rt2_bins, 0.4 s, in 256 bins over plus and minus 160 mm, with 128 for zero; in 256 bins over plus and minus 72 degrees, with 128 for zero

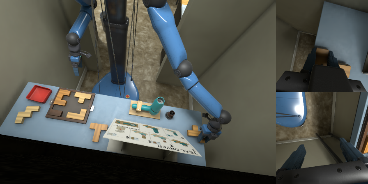R 201 -222 25, 34 -2 -94, 93 16 33, 94. L 575 662 31, 39 1 -92, 2 -100 0, 33. Base. Camera 723 173 834, -46 6 -89, -11 99 12

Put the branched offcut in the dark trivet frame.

0 128 128 128 128 128 128 0 123 113 190 128 128 128 255 128 128 128
